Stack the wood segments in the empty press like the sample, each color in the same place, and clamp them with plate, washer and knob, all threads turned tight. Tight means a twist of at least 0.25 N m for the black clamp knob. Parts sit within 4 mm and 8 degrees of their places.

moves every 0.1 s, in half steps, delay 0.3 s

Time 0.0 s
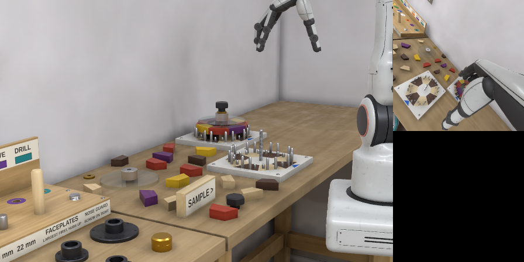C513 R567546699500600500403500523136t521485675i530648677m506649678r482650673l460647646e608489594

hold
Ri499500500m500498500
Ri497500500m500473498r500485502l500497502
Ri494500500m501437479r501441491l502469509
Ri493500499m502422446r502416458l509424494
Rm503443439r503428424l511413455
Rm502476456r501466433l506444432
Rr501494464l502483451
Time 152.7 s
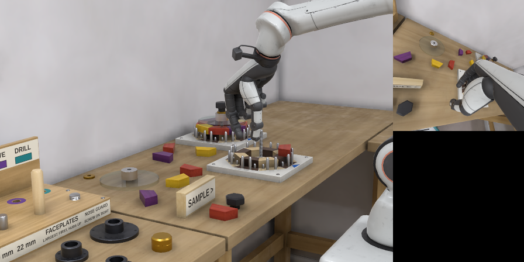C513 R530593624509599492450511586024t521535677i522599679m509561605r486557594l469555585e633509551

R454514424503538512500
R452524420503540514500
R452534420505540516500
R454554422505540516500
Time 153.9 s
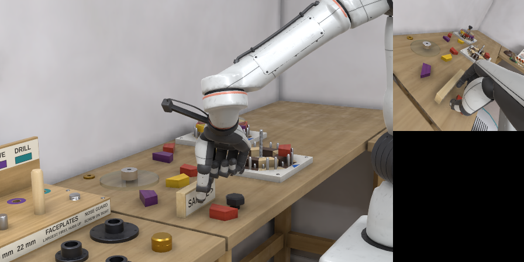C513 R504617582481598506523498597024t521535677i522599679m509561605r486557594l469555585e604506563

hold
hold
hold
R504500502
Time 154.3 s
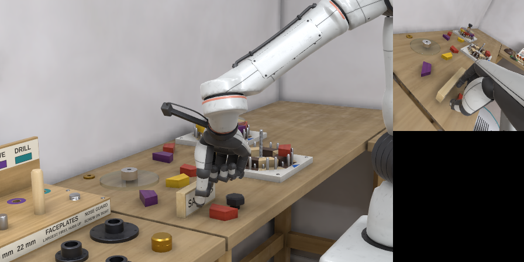C513 R503618582480598505524499597024t521535677i522599679m509561605r486557594l469555585e602506562

hold
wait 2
R502514500498500500500
R502528498
R502530500
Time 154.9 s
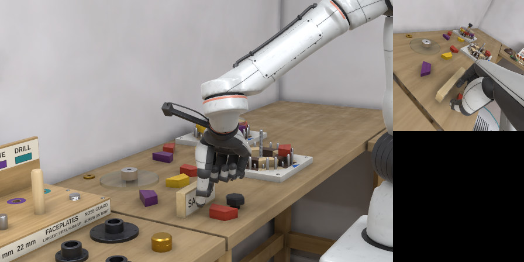C513 R504618582480598505524500597024t521535677i522599679m509561605r486557594l469555585e602506562

R502522500
R504512498
R508504496
R512498491
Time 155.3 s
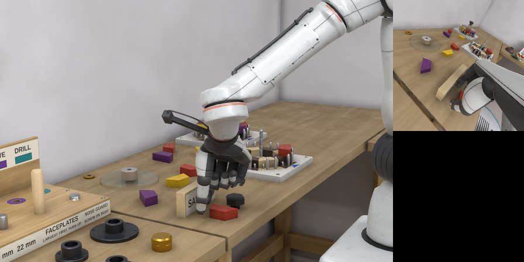C513 R504623581481598504524500597024t521535677i522599679m509561605r486557594l469555585e600506562

R517498487
R519498485
R519498483
R519500483
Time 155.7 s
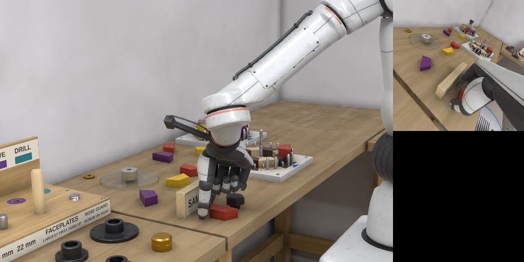C513 R505625580480598504524500597024t521535677i522599679m509561605r486557594l469555585e600506562

R517500485
R510498492
hold
R502500502
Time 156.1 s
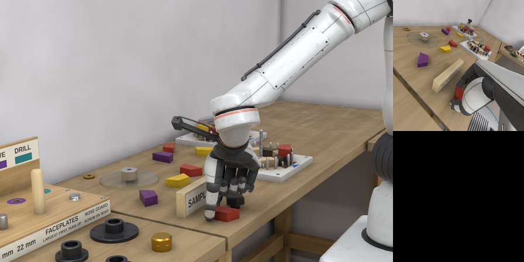C513 R509625576480598505524500597024t521535677i522599679m509561605r486557594l469555585e603506562

hold
Rt500499500i499501500
R498494504500498500500
R498486504
R498474504
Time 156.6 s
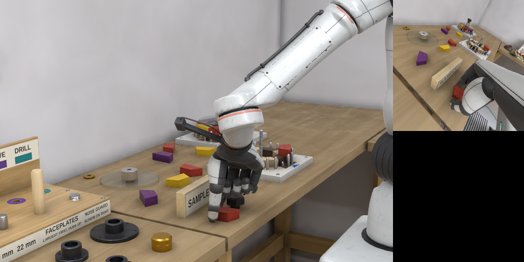C513 R510625575480598504524500597024t521535677i522599679m509561605r486557594l469555585e604506562

R500464502500502502500
R506460498498510504500
R514462493500520508500
R521472487503536516500
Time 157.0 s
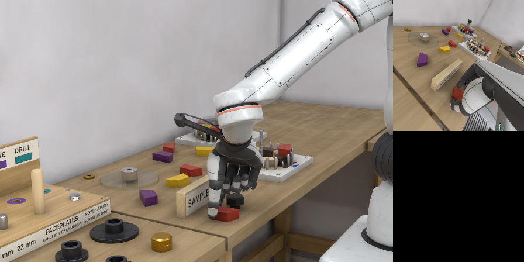C513 R510622576480598504523500597025t521534677i521600679m509561605r486557594l469555585e605506563

R529486481503550522500
R529504481503552522500
R523518485505544516500
R516522491504532510500
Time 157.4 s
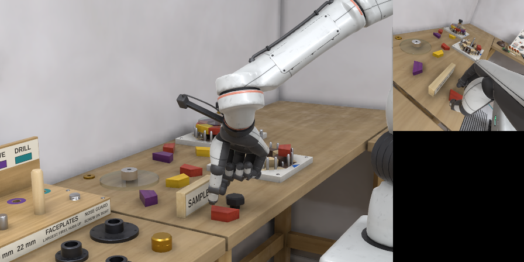C513 R512614574474596508538502593025t521534677i521600679m509561605r486557594l469555585e609505563

R510518496502518506500
R506510498
R504502500498502500500
hold
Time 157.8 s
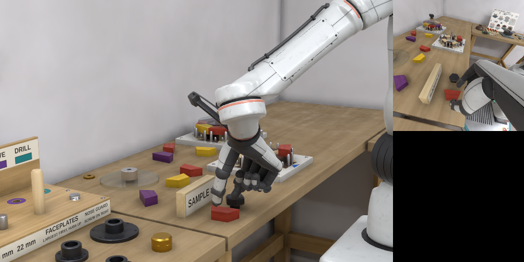C513 R517616572466592521565506576025t521534677i521600679m509561605r486557594l469555585e604506561

hold
R500498504496492498500t500501500i500498499
R500494506494484496500
R502490510488472493500
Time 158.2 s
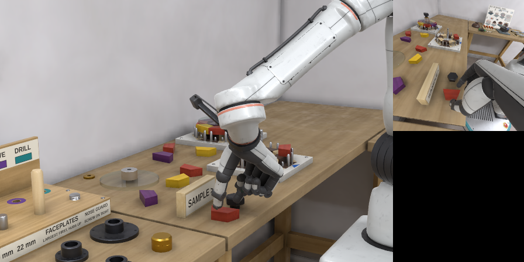C513 R517617571466591522568507573025t521534677i521600679m509561605r486557594l469555585e603506561

R503486512481458489500
R503482516479448485500
R501482516477444481500
R499486514481444479500
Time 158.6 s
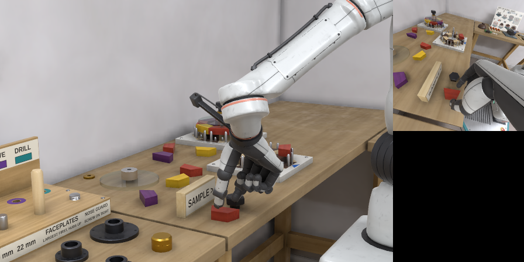C513 R517617572467593513558509581024t521535677i521598678m509561605r486557594l469555585e609505563

R497488512483444479500
R497490512485444477500
R497494514489444474500
R495500514491444474500
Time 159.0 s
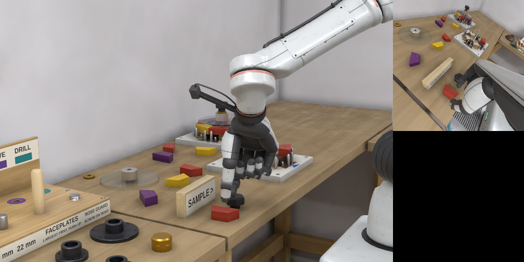C513 R518614573481597486523518596024t521535677i521598678m509561605r486557594l469555585e621506566

R495506512493442472500
R494510508497444474500
R496512506499452478500
R498512504499468486500
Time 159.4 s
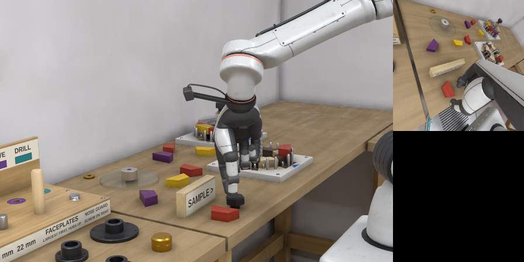C513 R518613575509596474486527595024t521535677i521598678m509561605r486557594l469555585e619506565

R500510502500484492500
R502506500500494498500
R502500500
hold
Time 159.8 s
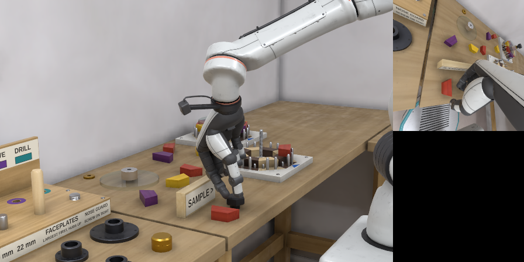C513 R518615577534592480459533585024t521535677i521598678m509561605r486557594l469555585e611505564

R502498502500500500500
hold
hold
R502514498
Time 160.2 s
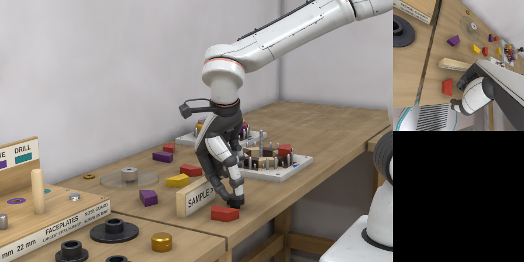C513 R518616577535592481457534584024t521535677i521598678m509561605r486557594l469555585e610505564

R502528498500500502500
R502532500
R502524500
R500514496
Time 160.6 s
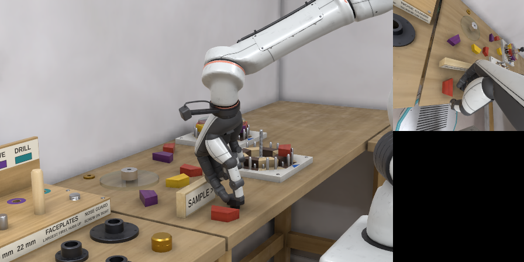C513 R518618577535592481457534584024t521535677i521598678m509561605r486557594l469555585e610505564

R500504492
R497498486
R495498480
R495498476
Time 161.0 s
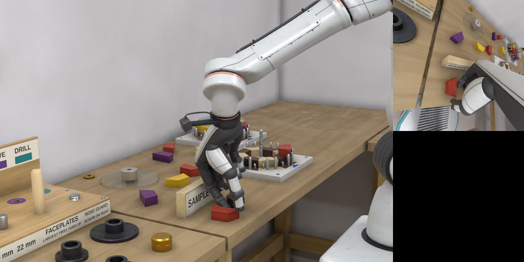C513 R518623576535592481457534584024t521535677i521598678m509561605r486557594l469555585e608505564

R495500476
R497500486
hold
hold
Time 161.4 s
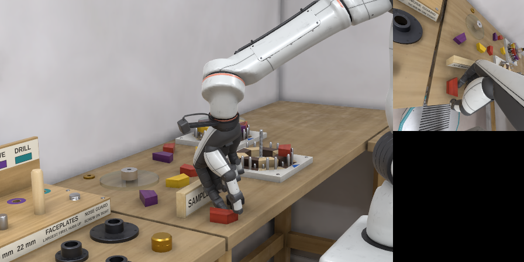C513 R517622571535592481457533584024t521535677i521598678m509561605r486557594l469555585e607506564

hold
R502492504t500499500i500501500
R504482506
R502470506
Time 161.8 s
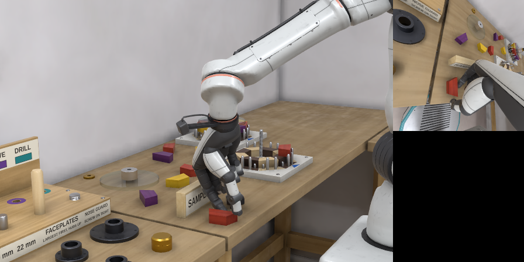C513 R517623570535592481457533584024t521535677i521598678m509561605r486557594l469555585e606506564

R502464504500502500500
R500460502502512502500
R498464500506524502500
R492472498512542501500
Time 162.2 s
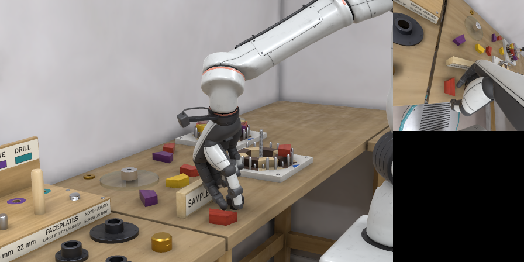C513 R517618571534592481457533584025t521534677i522599678m509562605r486557594l469555585e608505564

R486484497518558501500
R486500497520566499500
R490516496522566497500
R494524498520562495500
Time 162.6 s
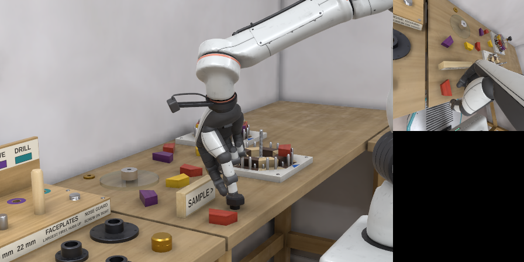C513 R515611571527594480479527594025t521534677i522599678m509562605r486557594l469555585e608505564

R496524498516554495500
R498520500510536496500
R500516502506520496500
R500508502
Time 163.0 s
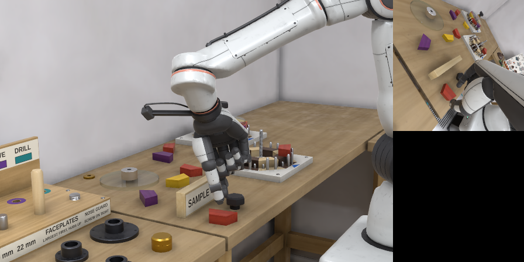C513 R512614570519597483526511596025t521534677i522599678m509562605r486557594l469555585e594507562

hold
R502500502500500500500
hold
R502502502t501503500i500499500
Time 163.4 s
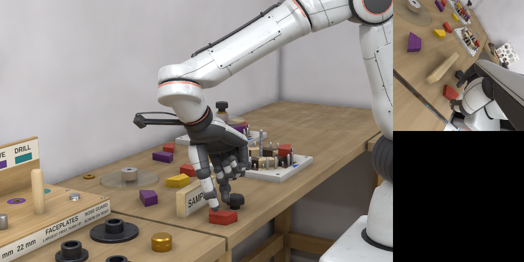C513 R512617570519597485539507592025t521534677i522599678m509562605r486557594l469555585e586509561

R504514500t501505500i500497500
R504526500
R504530500498500502500t500504500i500497500
R502524502t500504500i500496500
